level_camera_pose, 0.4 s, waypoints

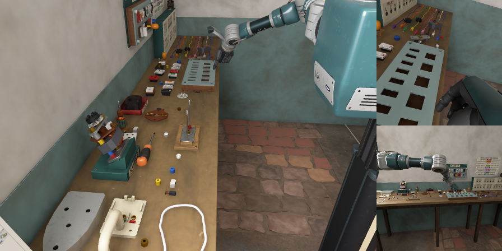R 135 463 1369, -37 93 10, 27 1 96, 15, tips 15 26 124, 15 68 125, 6 44 74, -10 40 66, -22 39 59. Base. Camera 1375, 0 51 86, 100 0 0
R534616592463593510527501596015t500500500i500500500m500500500r500500500l500500500 B500500500

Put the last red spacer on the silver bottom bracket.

R536615599464592511529500596015m500501500 B500498500
